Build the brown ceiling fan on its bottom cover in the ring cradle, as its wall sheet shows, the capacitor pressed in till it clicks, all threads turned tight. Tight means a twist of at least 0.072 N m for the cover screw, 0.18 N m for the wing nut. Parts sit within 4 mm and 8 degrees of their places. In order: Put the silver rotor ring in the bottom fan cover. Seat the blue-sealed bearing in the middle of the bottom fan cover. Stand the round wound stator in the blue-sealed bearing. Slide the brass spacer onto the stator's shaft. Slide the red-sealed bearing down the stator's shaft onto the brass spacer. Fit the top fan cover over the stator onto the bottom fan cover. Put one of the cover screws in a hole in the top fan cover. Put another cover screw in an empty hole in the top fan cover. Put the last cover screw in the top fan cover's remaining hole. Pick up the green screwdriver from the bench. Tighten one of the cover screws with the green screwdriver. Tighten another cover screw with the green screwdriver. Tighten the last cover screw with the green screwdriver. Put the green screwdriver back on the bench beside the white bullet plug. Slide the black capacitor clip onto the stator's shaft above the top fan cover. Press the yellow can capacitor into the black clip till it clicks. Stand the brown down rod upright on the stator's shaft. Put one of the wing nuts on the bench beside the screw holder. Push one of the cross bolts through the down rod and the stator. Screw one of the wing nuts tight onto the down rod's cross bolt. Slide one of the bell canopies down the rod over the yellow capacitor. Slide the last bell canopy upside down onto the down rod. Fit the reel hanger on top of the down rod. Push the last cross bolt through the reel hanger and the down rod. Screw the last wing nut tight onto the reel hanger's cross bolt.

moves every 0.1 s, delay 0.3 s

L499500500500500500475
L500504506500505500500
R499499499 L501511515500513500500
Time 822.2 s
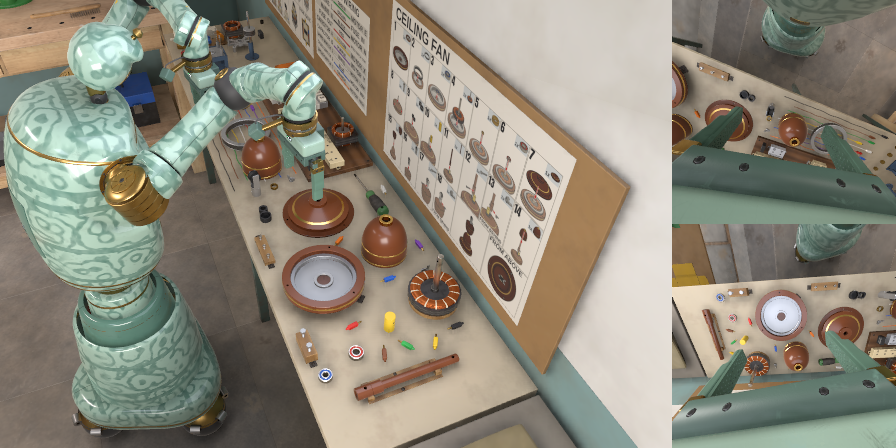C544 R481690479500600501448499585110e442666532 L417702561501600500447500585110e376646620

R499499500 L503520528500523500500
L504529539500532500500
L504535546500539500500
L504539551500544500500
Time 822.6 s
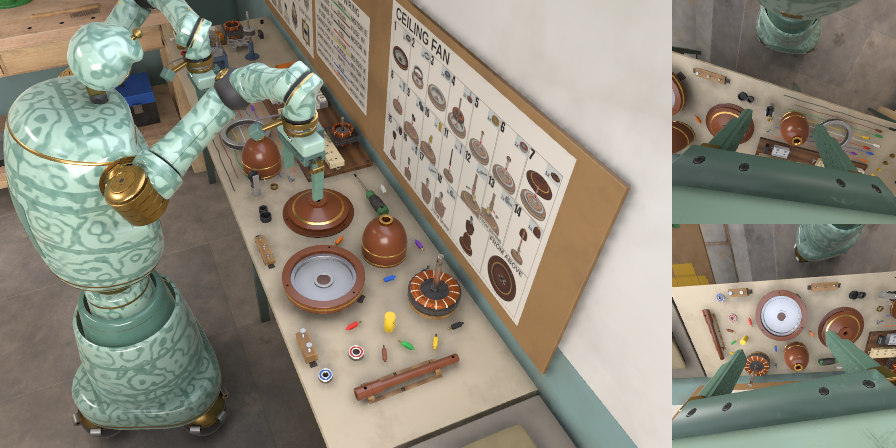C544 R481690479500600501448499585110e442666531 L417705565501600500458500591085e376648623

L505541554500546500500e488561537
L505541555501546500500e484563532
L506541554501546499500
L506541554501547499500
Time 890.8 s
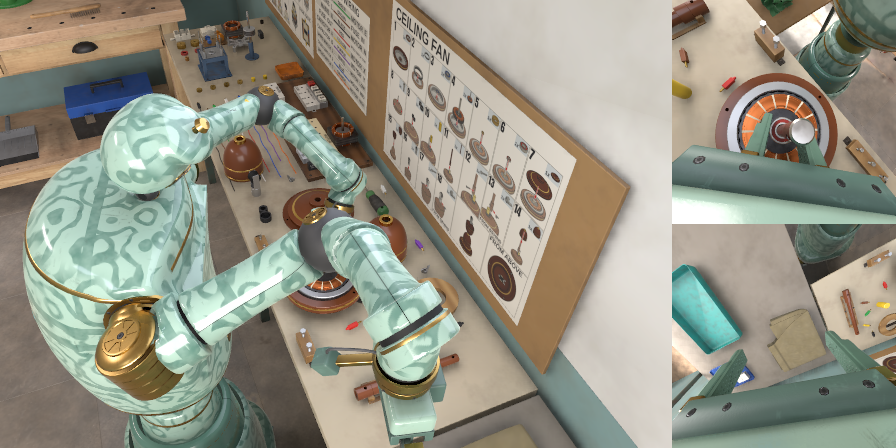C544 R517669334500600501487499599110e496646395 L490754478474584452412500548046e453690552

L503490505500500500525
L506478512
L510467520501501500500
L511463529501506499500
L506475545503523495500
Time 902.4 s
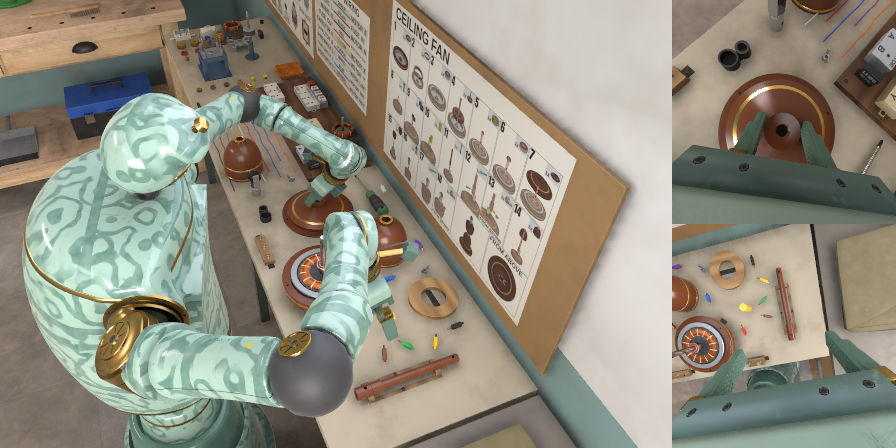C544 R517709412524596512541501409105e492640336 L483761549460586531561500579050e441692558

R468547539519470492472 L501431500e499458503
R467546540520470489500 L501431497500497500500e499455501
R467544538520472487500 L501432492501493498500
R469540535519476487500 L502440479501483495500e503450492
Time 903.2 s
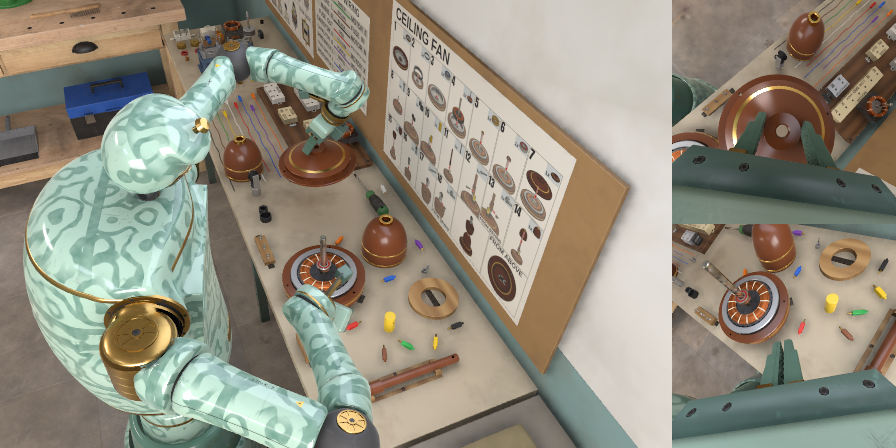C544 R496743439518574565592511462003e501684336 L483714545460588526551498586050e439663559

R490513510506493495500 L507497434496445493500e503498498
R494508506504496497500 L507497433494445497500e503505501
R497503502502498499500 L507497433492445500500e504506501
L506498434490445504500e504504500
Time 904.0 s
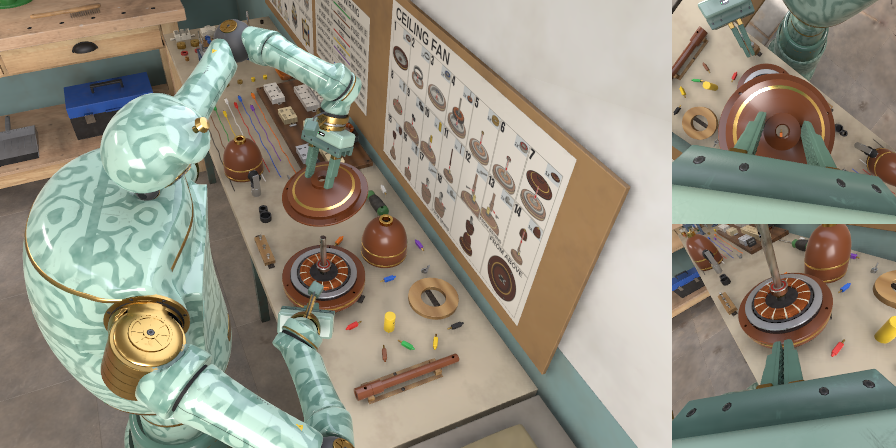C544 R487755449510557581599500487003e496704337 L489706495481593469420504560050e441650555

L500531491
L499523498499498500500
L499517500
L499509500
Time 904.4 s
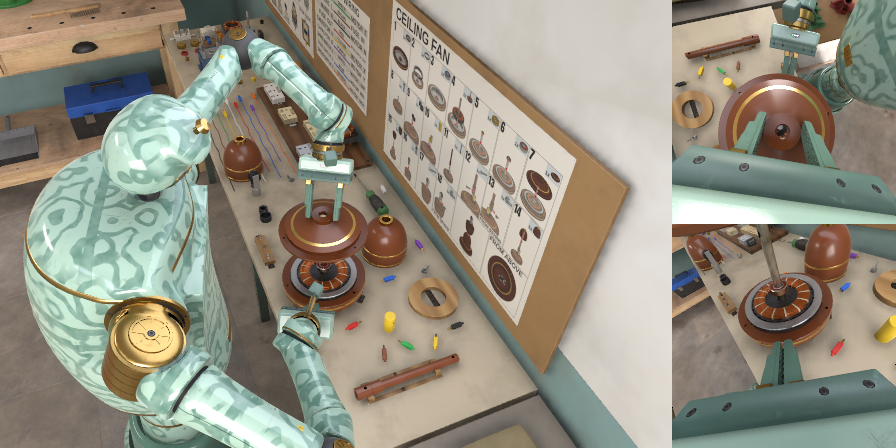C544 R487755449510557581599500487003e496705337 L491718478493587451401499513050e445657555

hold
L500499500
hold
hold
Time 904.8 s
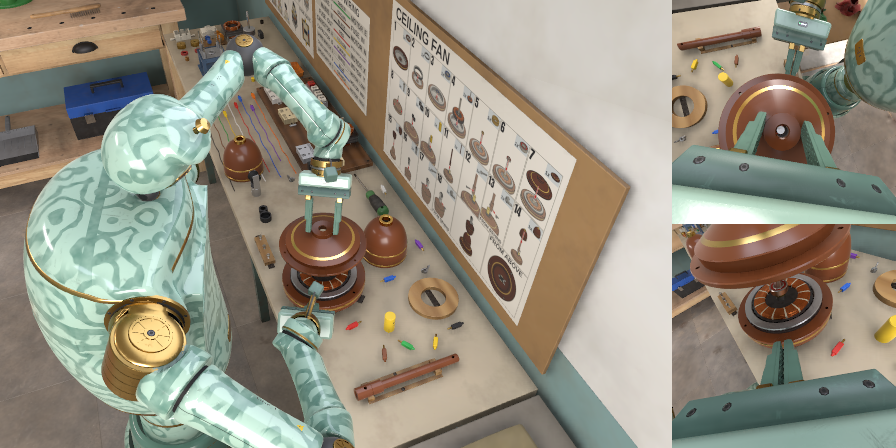C544 R487755449510557581599500487003e496705337 L491724478493586450401499513050e446659556

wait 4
L499500500
L499502499
L499504499
L499504500
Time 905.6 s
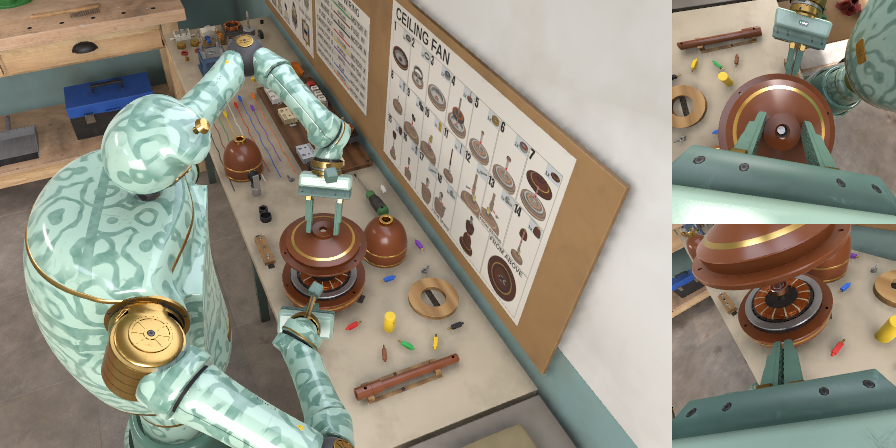C544 R487755449510557581599500487003e496705337 L491724478493586450401499512050e446659556

L499504500
L499504500
L500504500
L500503500
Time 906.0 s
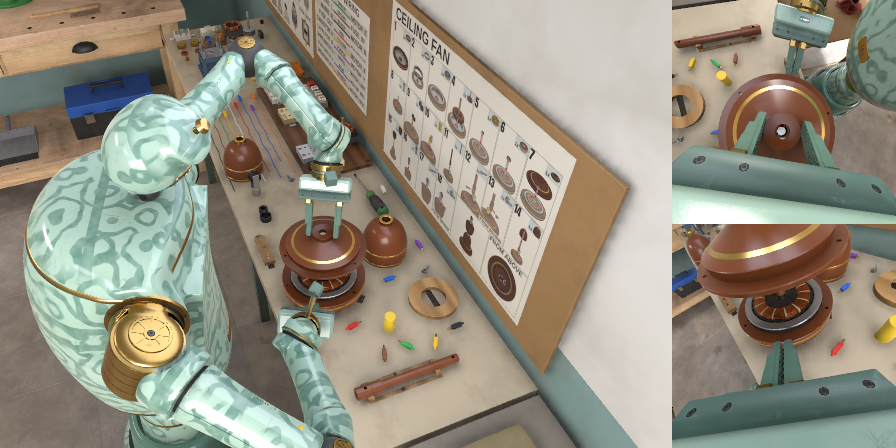C544 R487755449510557581599500487003e496705337 L491727477493586450401499512050e447660556

L500503500
L499504500
hold
L499500500
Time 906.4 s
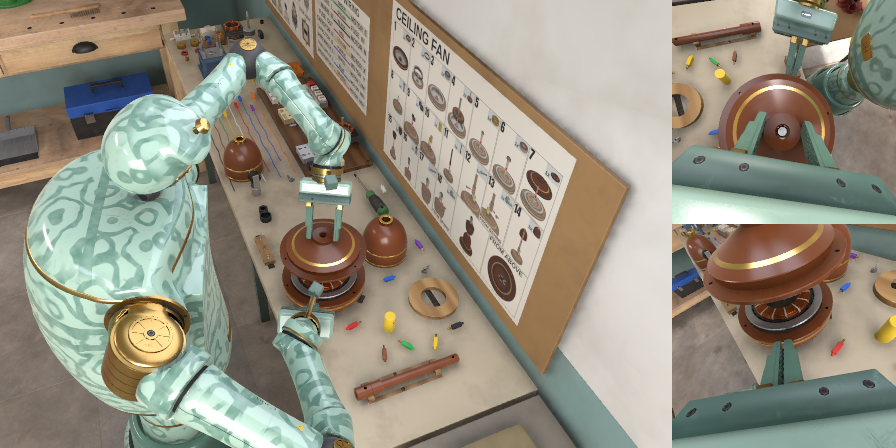C544 R487755449510557581599500487003e496705337 L491729477493586450401499512050e447661555

hold
hold
L499507500
L499516500
L499522500
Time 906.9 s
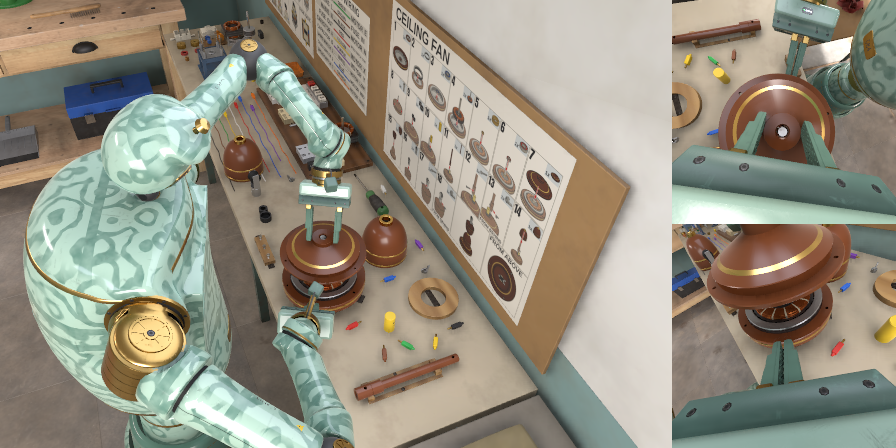C544 R487755449510557581599500487003e496705337 L491730477493586450401499512050e448662555

L499523501
L499521501
L500518500
L500513500e505504497
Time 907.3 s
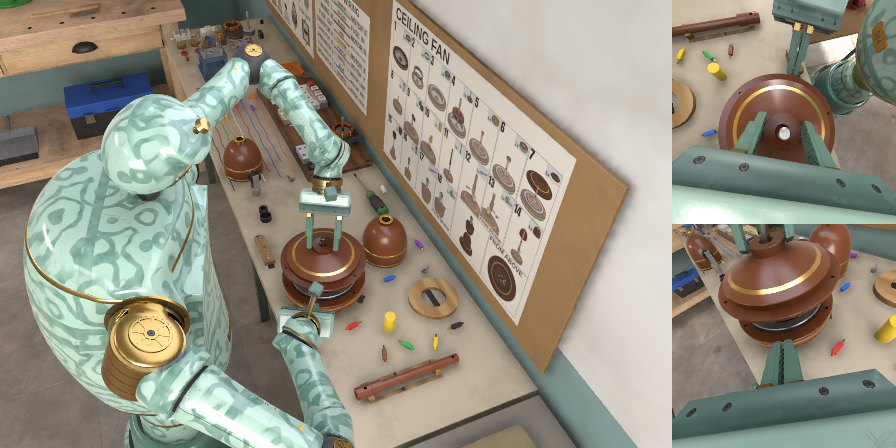C544 R487755449510557581599500487003e496705337 L491738477493586450401499513050e449664555

L499510500e504500498
Le502499499
L499501500500501500500
hold
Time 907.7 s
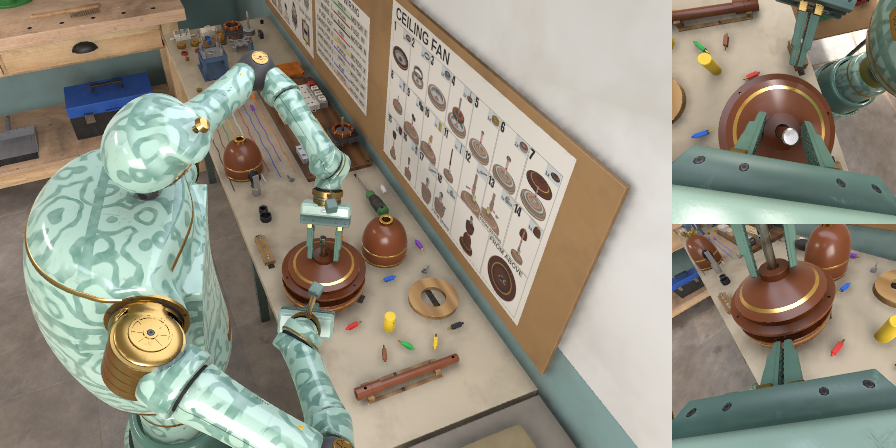C544 R487755449511557581599500487003e496704337 L491746477493586450401499513050e451668554

hold
hold
hold
hold
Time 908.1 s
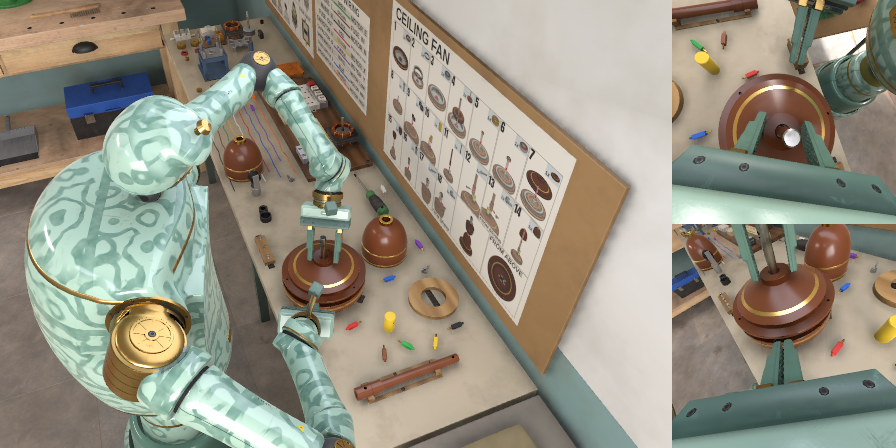C544 R487755449510557581599500487003e496705337 L491747477493586450401499513050e452668554

L499499500500499500500
L499501500
L500502500500499500500
L500503500
L499503500
L499503500
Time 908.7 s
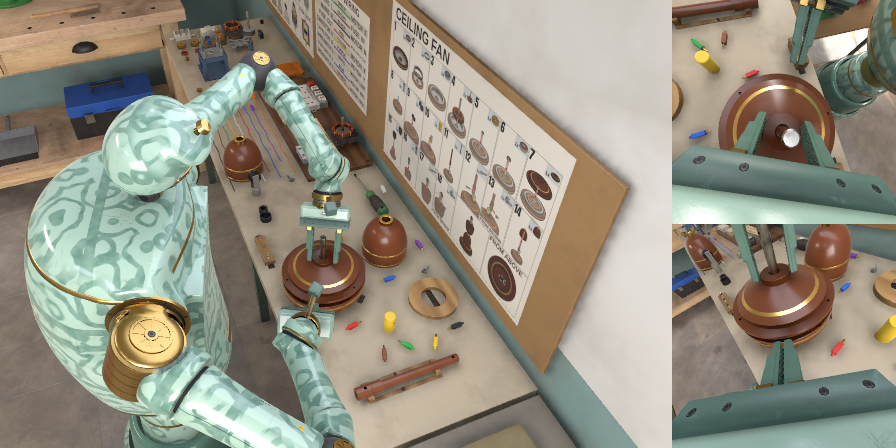C544 R487755449510557581599500487003e496705337 L490748477493586450401499512050e452668554

L499503500
L499503500
L499503500
L499503500
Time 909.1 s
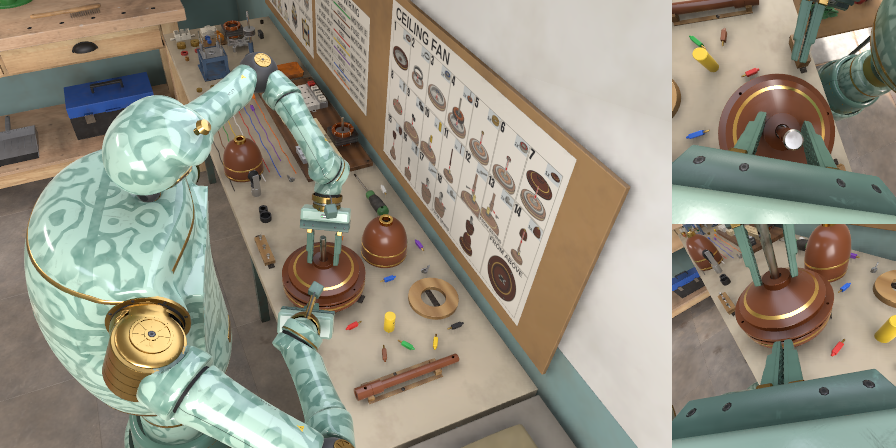C544 R487755449510557581599500487003e496705337 L491749477493586450401499512050e453669554

L500498500500500500500
hold
hold
L499498500
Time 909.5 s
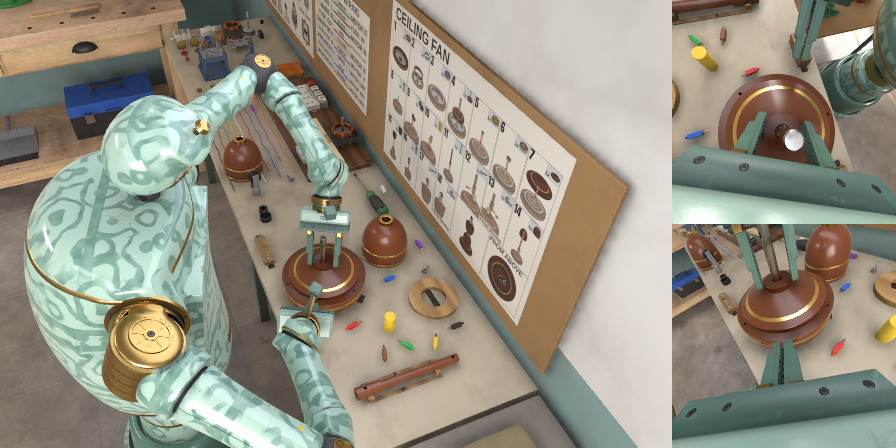C544 R487755449510557581599500487003e496705337 L491750477494586450401500512050e453670554

hold
hold
L500498500500500501500
hold
hold
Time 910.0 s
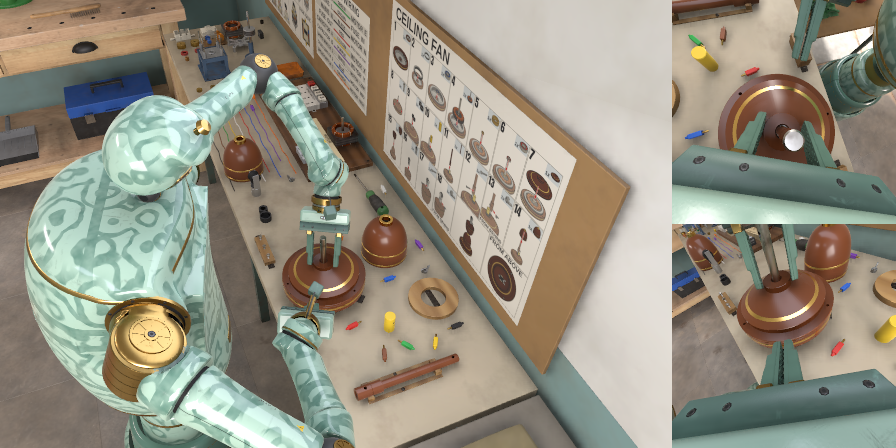C544 R487755449510557581599500487003e496705337 L491750477494586450401500512050e453670554

hold
L499500500500499500517
hold
hold
hold
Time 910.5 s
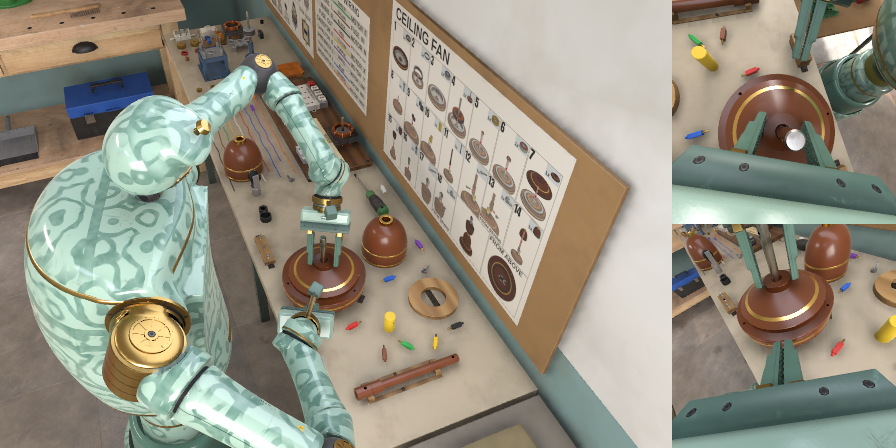C544 R487755449510557581599500487003e496705337 L491750477494586450401500512050e453670554

hold
hold
R498493491 L500489505e492501504
R497486480 L501479511e486500507
R495478471496498502500 L501474514e482496509
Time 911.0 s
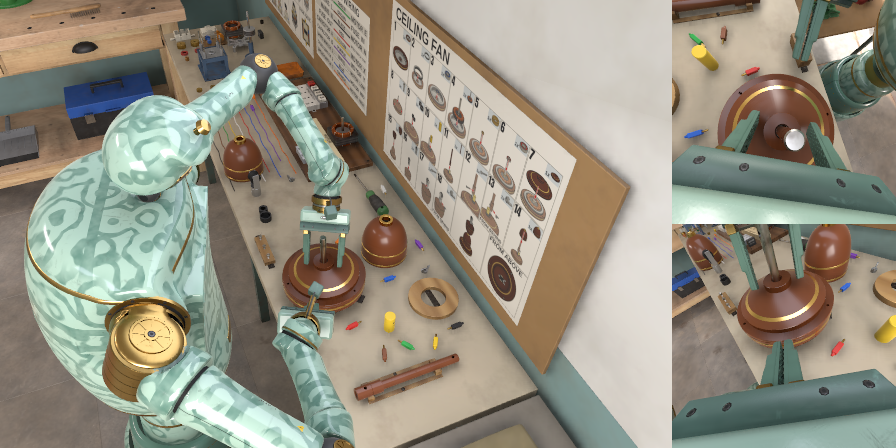C544 R487755449510557581599500487003e496705337 L491750477494586450401500511067e453670554

R494476469492496506500 L501476514
R495478478486492510500 L502480511
R494485488480490513500 L501487508
R499487495474493510500 L501493505
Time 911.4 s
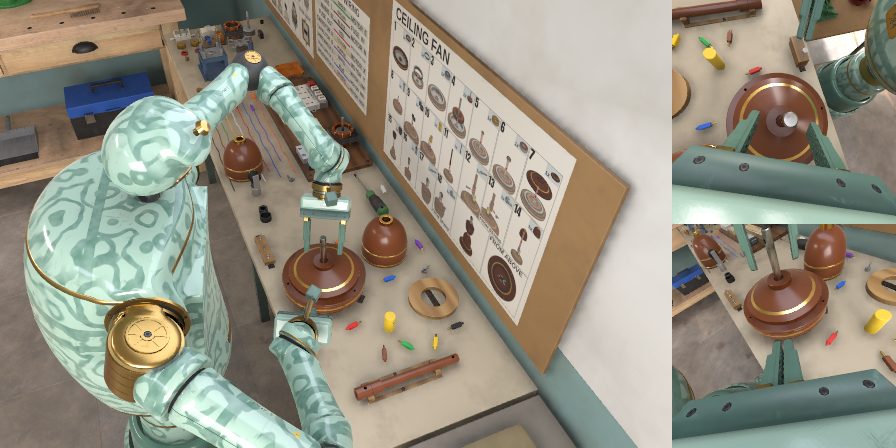C544 R485747439507561579599503490003e496692329 L491741482494586450401500511067e446668557

R503487496470499504500e502397575 L500497503
R504486496468503497500e489419572
R503486496468505492500
R503486497472506490500
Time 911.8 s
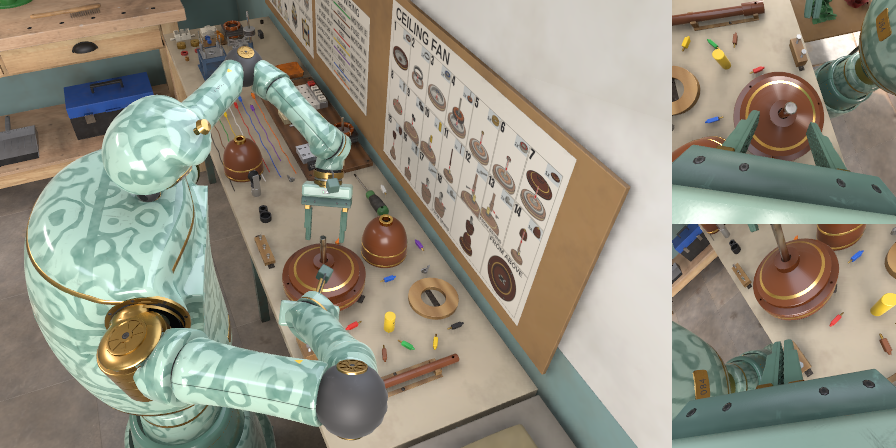C544 R484742437491579560599514496003e503663342 L492737485494586450401500511067e444667558

R504488498476507489500
R503490499481506490500
R502492499486504492500
R502494499490503494500
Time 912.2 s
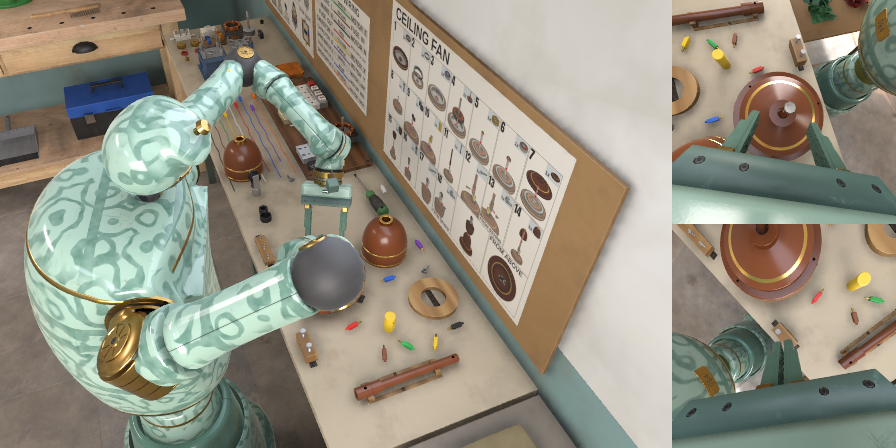C544 R485736436503597524599501485003e496635369 L492737485494586450401500511067e444668558

R501496498493502496500
R500497499496501498500
hold
hold
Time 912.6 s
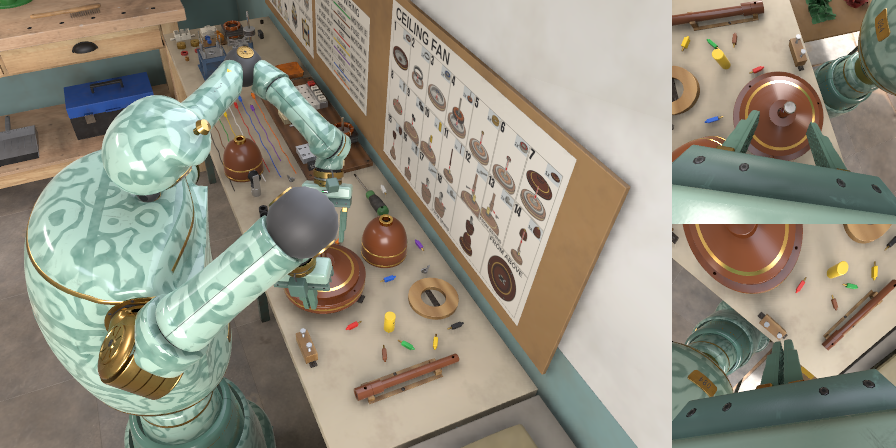C544 R486733435514599505597488480003e488627384 L491737485494586450401500511067e444668558

hold
B500502502
B499509510
B498519522
B496529534
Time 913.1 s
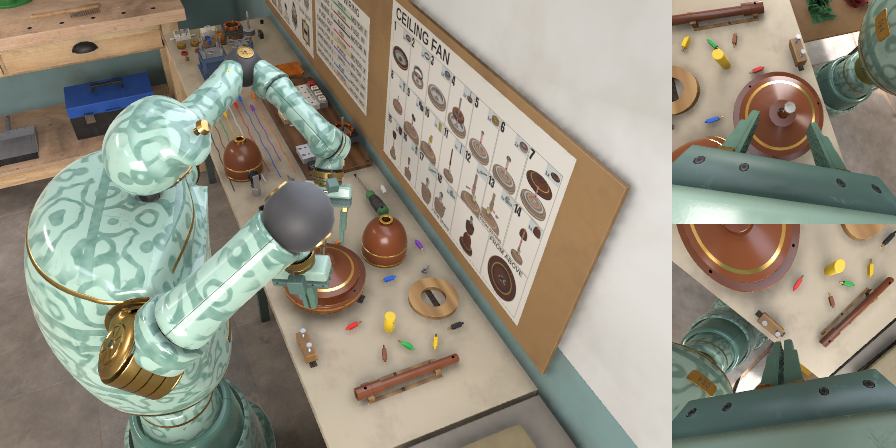C544 R486733435515599502597486480003e486626386 L491737485494586450401500511067e444668558

B495537544
B494541548
B494541548
B494537544
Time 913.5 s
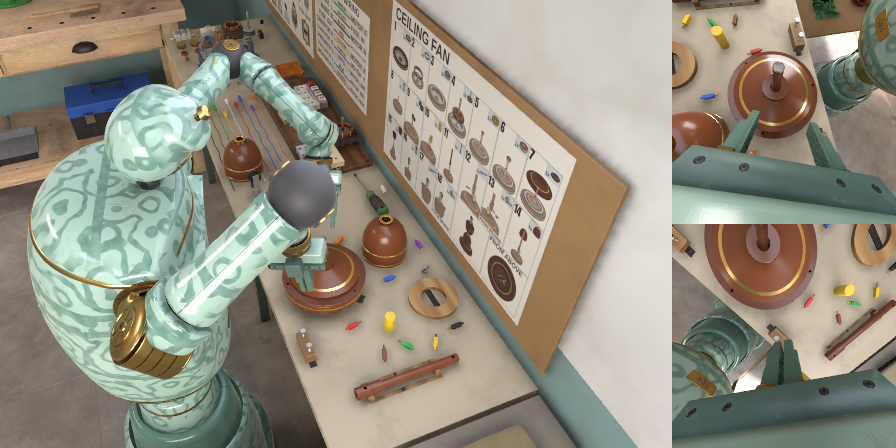C544 R483733450514599504598486487003e487626398 L485737500498586450400499504067e434668567

B495530536
B497521525
L501499497501501500500
hold
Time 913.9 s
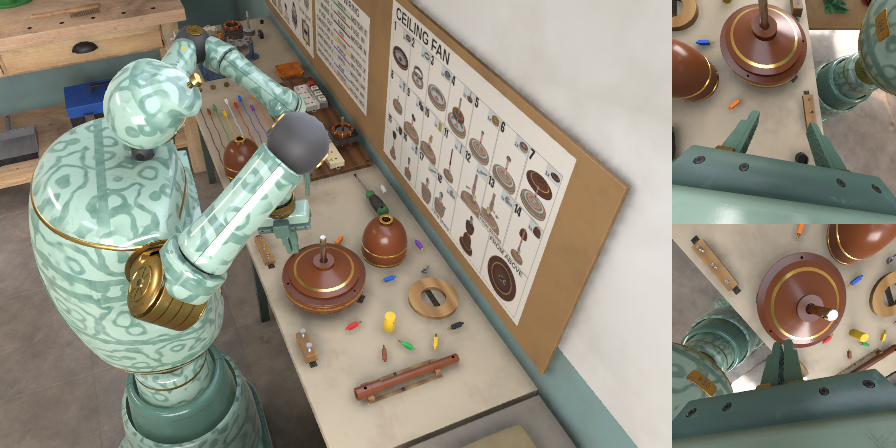C544 R473733476514599505599486500003e484626425 L469737526504586450400500491067e410668586

hold
hold
hold
hold
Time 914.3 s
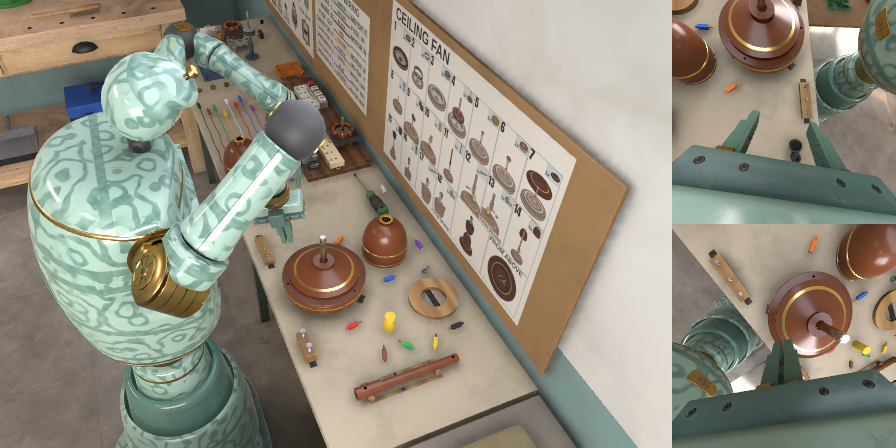C544 R471733481514599506599486503003e483626434 L465737531506587450401500488067e401667591

hold
hold
hold
hold
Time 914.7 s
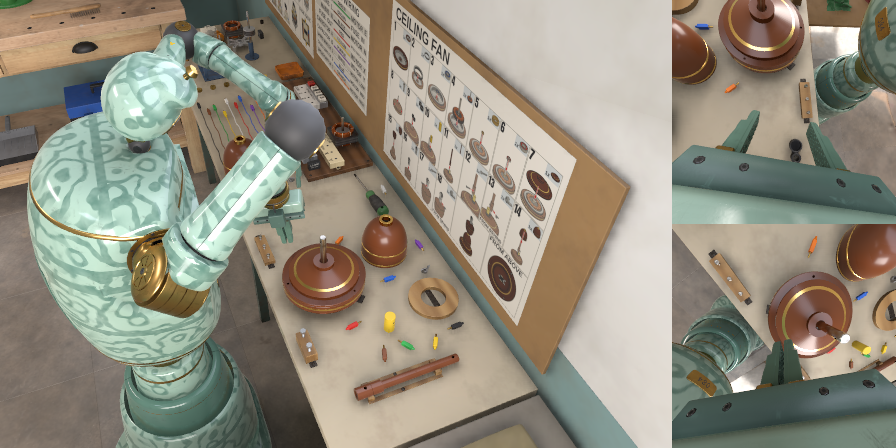C544 R471733481514599506599486503003e483626434 L465737531506587450401500488067e401667591

R498502502506506504540 L496497509
R496504506513514508540 L492494519
R494506510519522511540 L490492527
R492507512524527515500e522513479 L489492530
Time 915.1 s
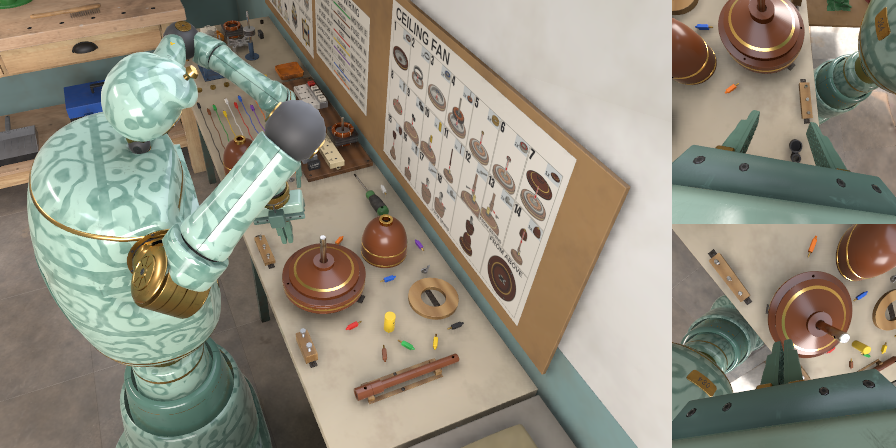C544 R471733482512599508599488500005e484626433 L464737532505587450401500489067e400668591

R489507514528531521500e547541461 L489493528
R487507515530533527500e564577443 L492494522
R488506517529532532500e558605434 L494495516
R489504518528531536500e538619431 L495496513
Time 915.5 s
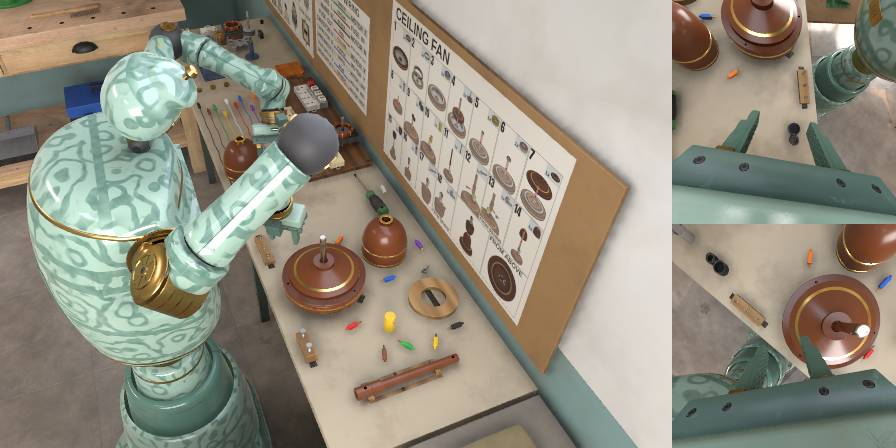C544 R468736486501595532595509469045e488628428 L460734543506586450401500488067e392669592

R489503517526528540500e513619433 L496498508
R490503515525525543500e490613438
R492503513522522546500e473602447
R493505512517521548500
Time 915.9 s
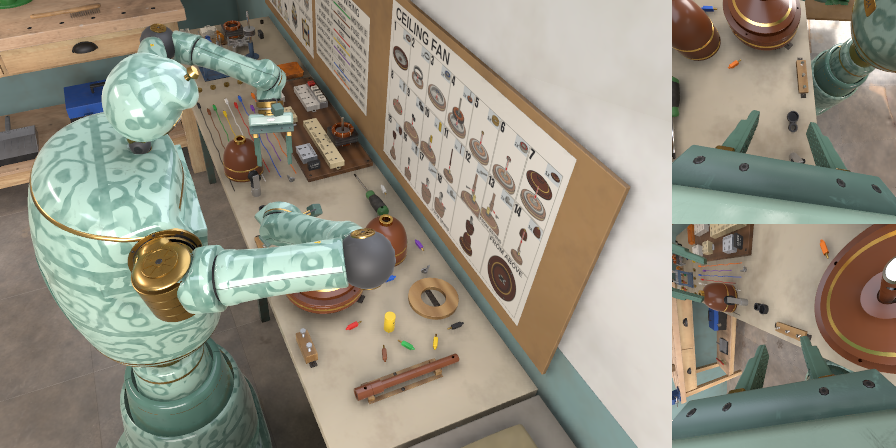C544 R464738493485571569557563448045e510666404 L458732549506587450401500488067e386670592

R494510511500523543500
R495515509480524537500
R494517507466524531500
R494519504461525528500
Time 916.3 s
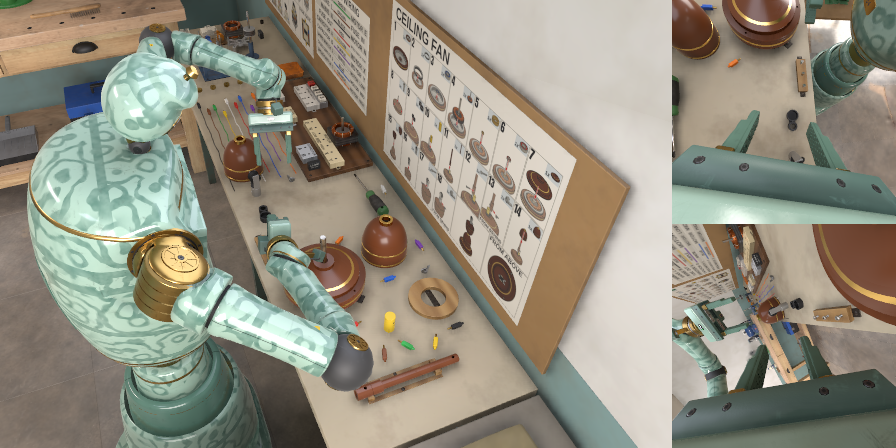C544 R461741498476537590488591460045e502707383 L458732549506587450401500488067e386670592

R495518503460528523500e510490556
R496517502461531519500e509483563
R496516502462535515500e505477568
R496516501463537512500e500472568
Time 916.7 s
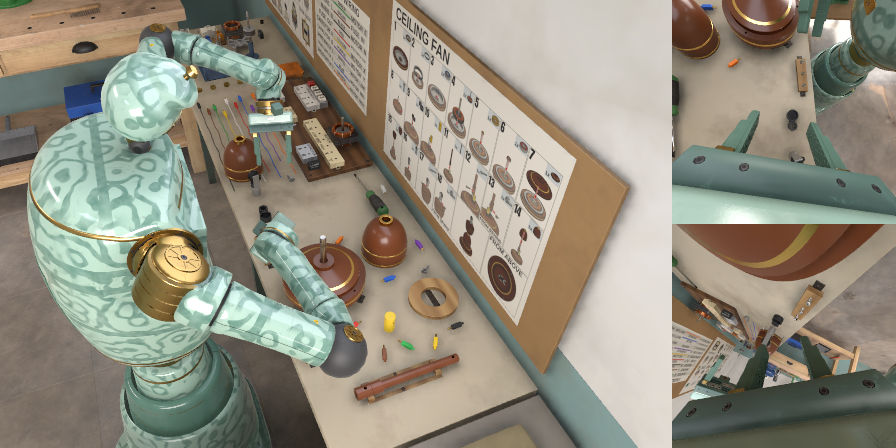C544 R459748500483566573436549441045e500714394 L458732549506587450401500488067e386670592

R496513501466537507500e494468566
R496511500469535502500
R497508500476529500500
R498506500482523499500
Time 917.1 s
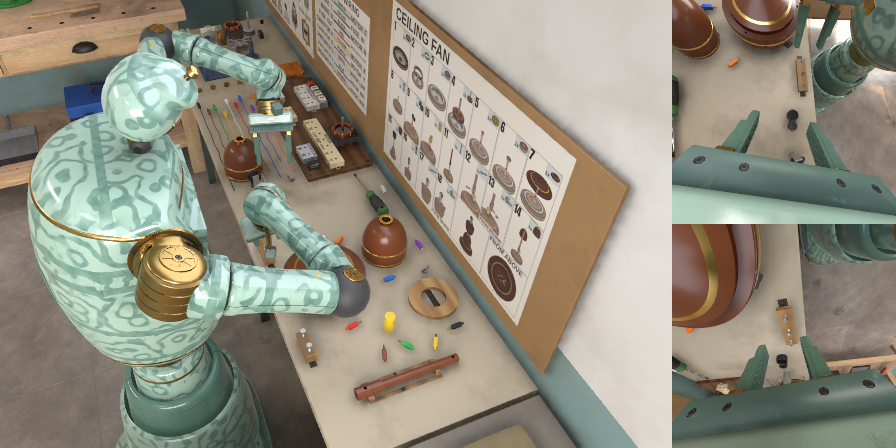C544 R457755501493593536405505468045e502706420 L458732549505587450401500488067e386670592

R499504499488516500500 L500499499
R499502499491511500500
R499501499
R499500500498502500500
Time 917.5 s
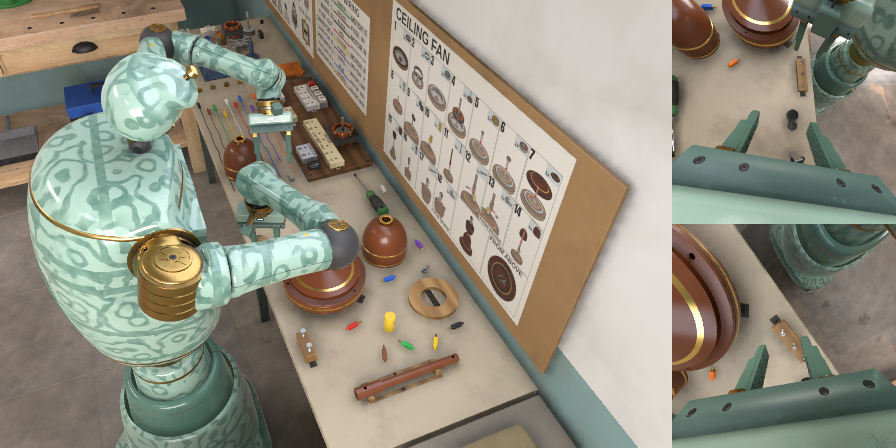C544 R455758502500600506400500507045e498695440 L458732549505587450401500488067e386670592

hold
hold
hold
hold
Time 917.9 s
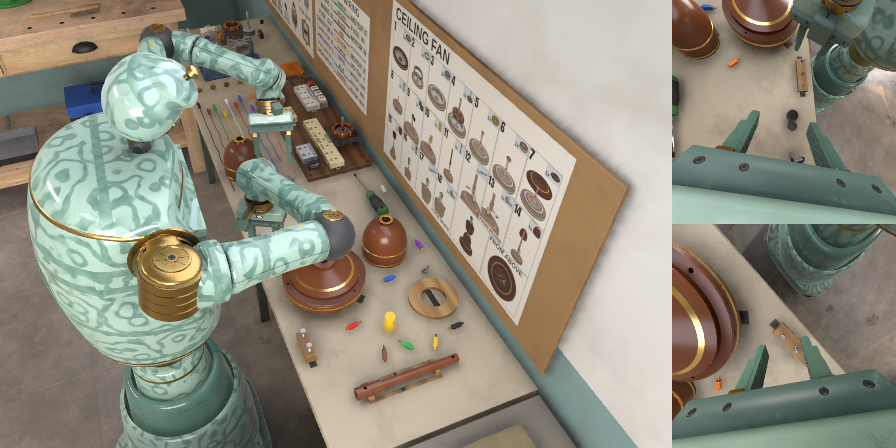C544 R455759501500600500401500514045e496693444 L458732549506587450401500488067e386670592

hold
R500510498500500500477
R500519496
R500522497
R501518498
R500514499
R500510499501500500500
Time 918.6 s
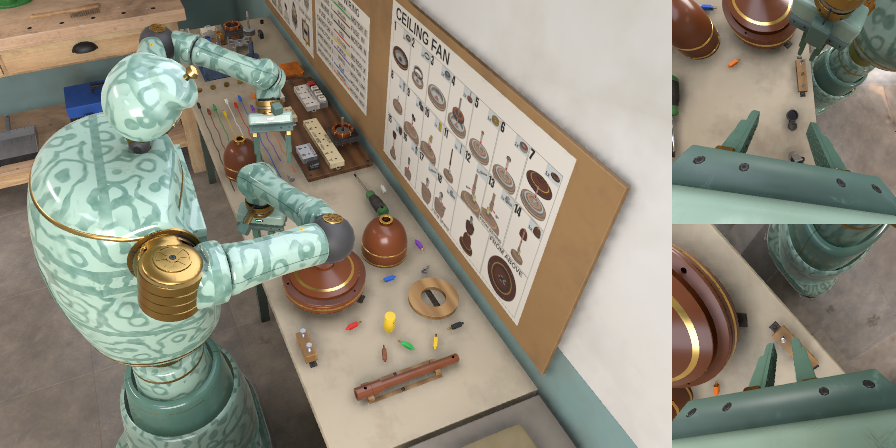C544 R455763501500600499401500514022e495695443 L458732549506587450401500488067e386670592

R500505500
hold
hold
R499500500500500500478
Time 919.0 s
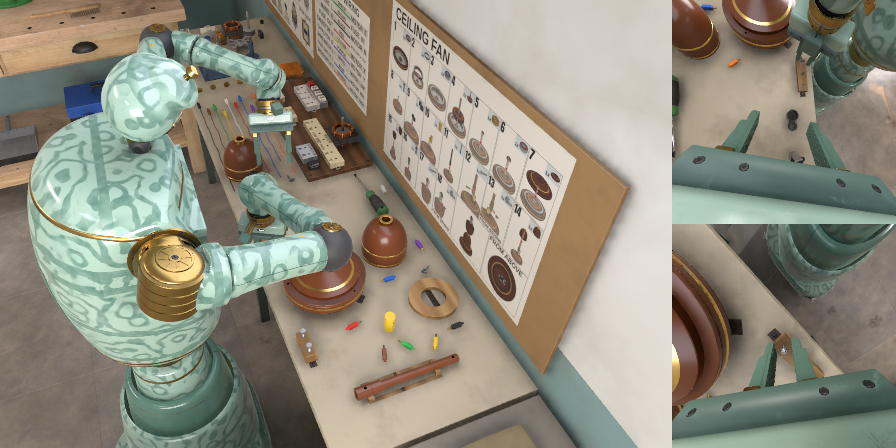C544 R455769500500600500401500514022e495700442 L458732549506587450401500488067e386670592

hold
hold
hold
hold
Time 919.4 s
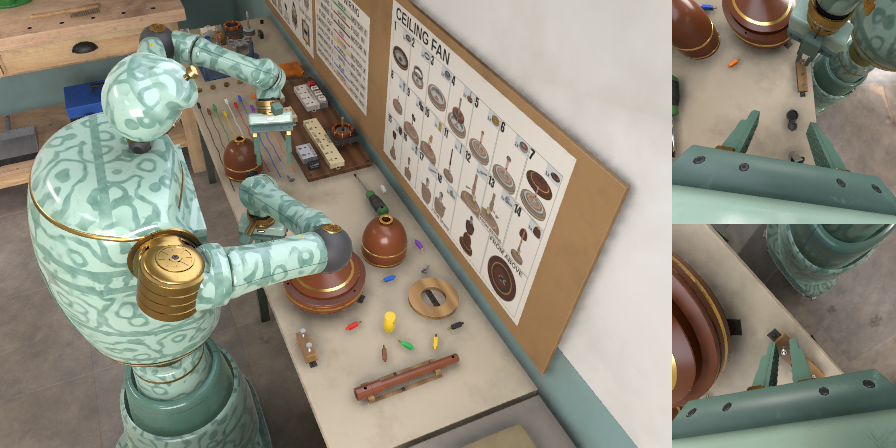C544 R455770500500600500401500514008e495700442 L458732549506587450401500488067e386670592

hold
R500489499e502496500
R501477497500501500500e505487499
R506469489500510500500e512476493
R512468479499521500500e517470484
R519475465499535500500e522471471
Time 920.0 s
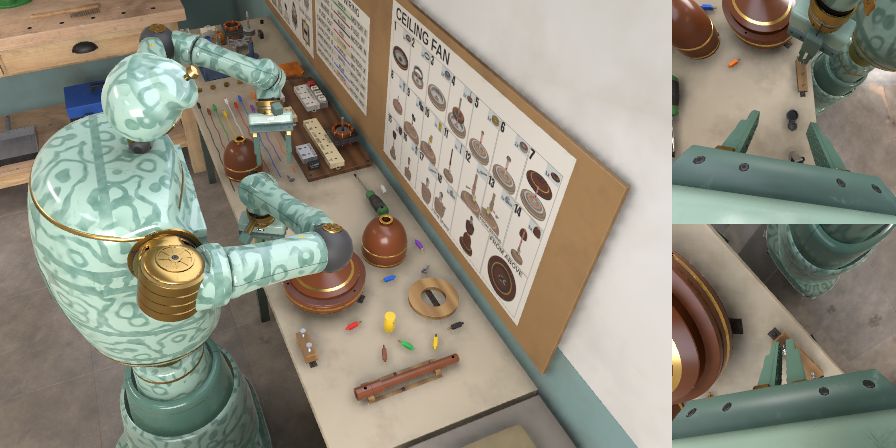C544 R455767500500600500401500514008e495700442 L458732549506587450401500488067e386670592

R525483456499545500500e523474460
R525490455499545500500e521479456
R522492460499540500500e515482460
R516495469499532500500
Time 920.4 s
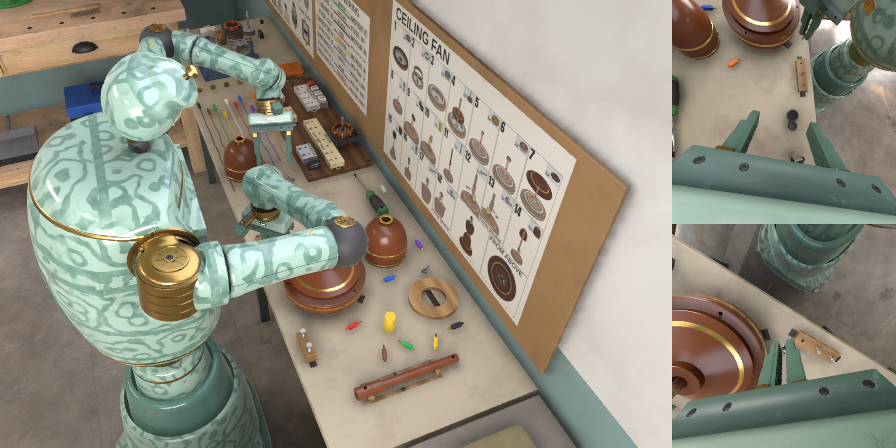C544 R461755490500600501413500549008e502689435 L458732549506587450401500488067e386670592

R512496477499524500500
R509497483500517500500
R507497488500512500500
R504499493500507500500
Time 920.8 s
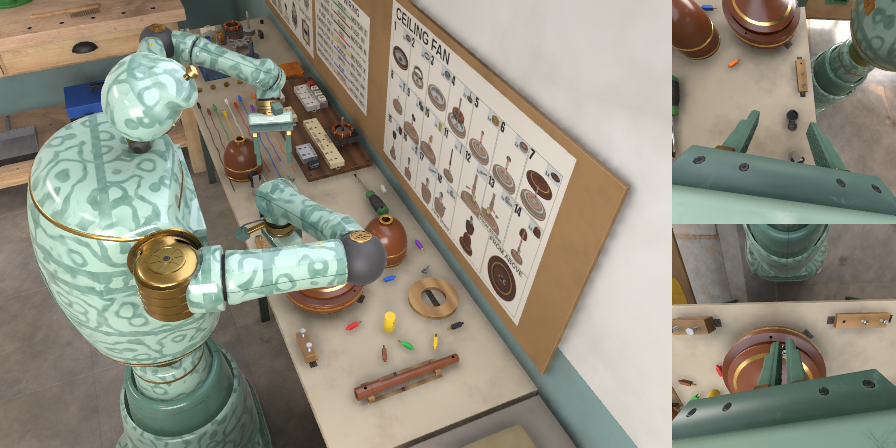C544 R469752475500600500449500586008e508682419 L458732549506587450401500488067e386670592

hold
hold
hold
hold
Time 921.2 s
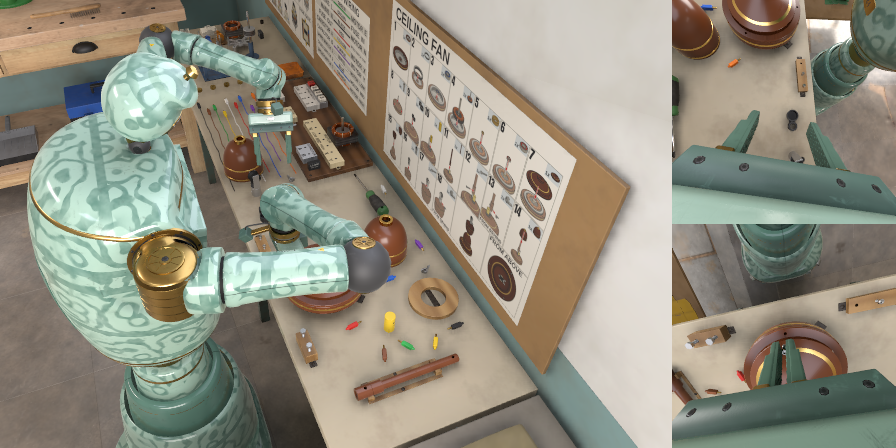C544 R472751471500600500463500593008e510679413 L458732549506587450401500488067e386670592

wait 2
R495504500502500501500
R491509500503500501500
R493510500503500501500
R496508500
R499505500
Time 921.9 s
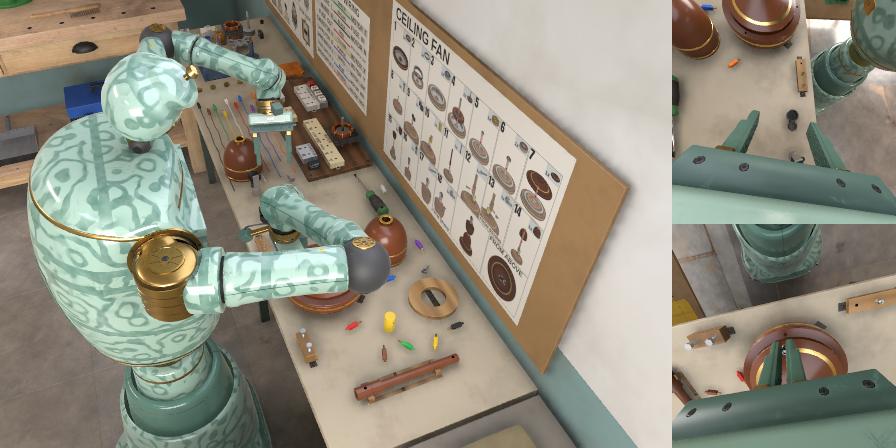C544 R471752471500600501463499593008e510680412 L458732549506587450401500488067e386670592

hold
hold
hold
R499500499
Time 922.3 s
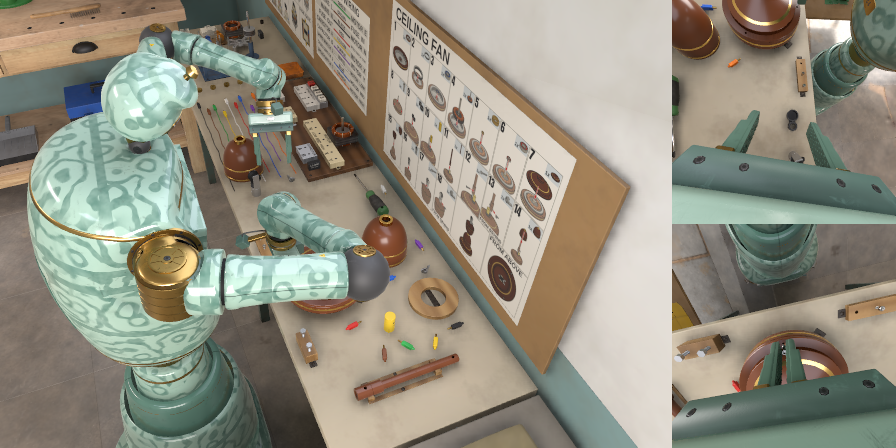C544 R469756471499600504463496593008e509684412 L458732549506587450401500488067e386670592

R499502499
R500503500
R500503500
R500503500
R499503500
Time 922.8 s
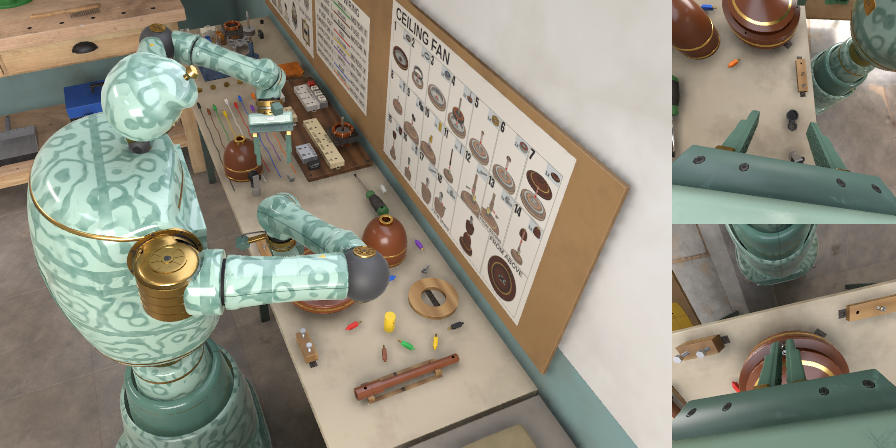C544 R469757471499600504463496593008e509684412 L458732549506587450401500488067e386670592

R500503500
R500503500
R500503499
R499503499
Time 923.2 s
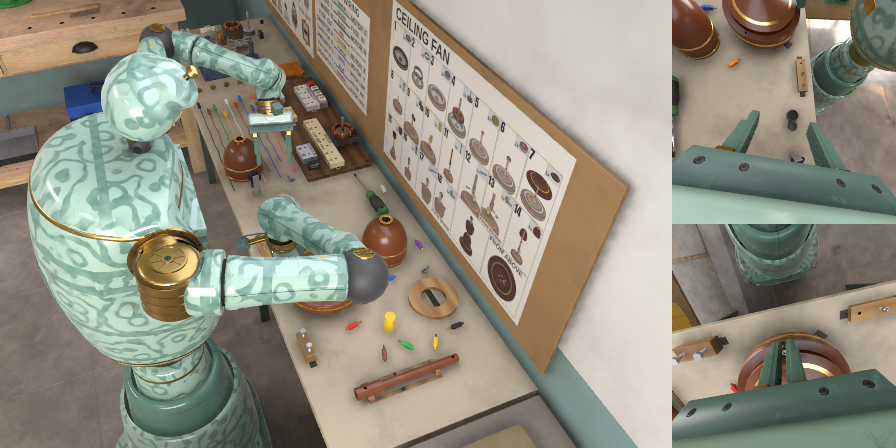C544 R469758471499600504463496593008e509685412 L458732549506587450401500488067e386670592

R500503499
R500503500
hold
hold
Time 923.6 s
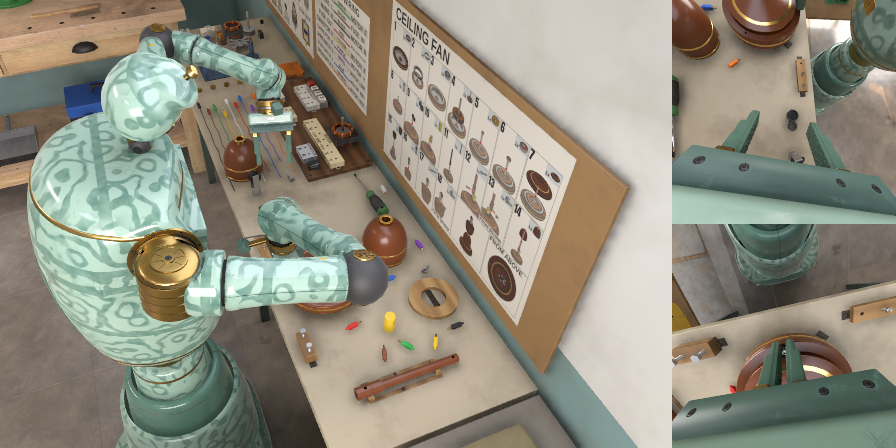C544 R469759471499600504463496593008e509686412 L458732549506587450401500488067e386670592

hold
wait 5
R500500500500500500512
hold
hold
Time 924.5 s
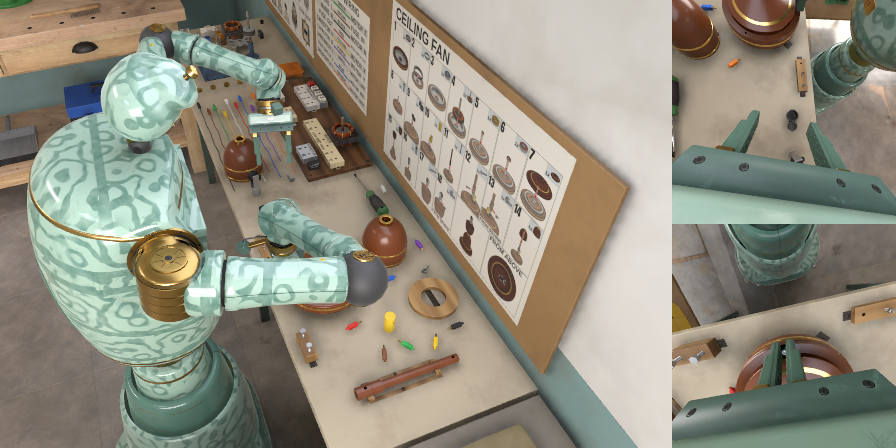C544 R469760471499600504463496593008e509687412 L458732549506587450401500488067e386670592

hold
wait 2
R500488500
R499477502500498500500
R494473513500488499500
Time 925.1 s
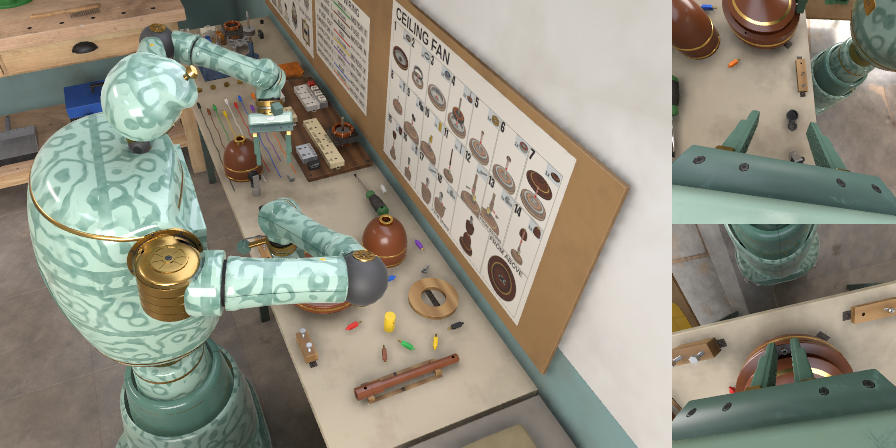C544 R469760471499600503463496593020e509687412 L458732549506587450401500488067e386670592

R487477527500476499500
R480492543499465499500
R476507553499457499500e480518556
R474515554499456499500e475527554
